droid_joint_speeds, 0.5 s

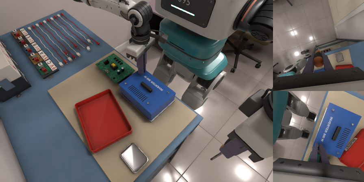R joints 94 24 -92 126 93 -88 -1, 298 -51 93, 0 0 -100, 97 22 0, 8. L joints 142 63 -125 102 114 -99 114, 406 363 253, -1 1 -100, 98 -18 -1, 29. Torso joints 318. Base. Camera 615 302 614, -35 -45 -82, -74 67 -5

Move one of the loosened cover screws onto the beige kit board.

[-0.04, 0.00, 0.04, 0.00, -0.02, -0.04, -1.89, 1.00, 0.00, 0.00, 0.00, 0.00, 0.00, 0.00, 0.00, 1.00, 0.000, 0.000, 0.000, 0.000]
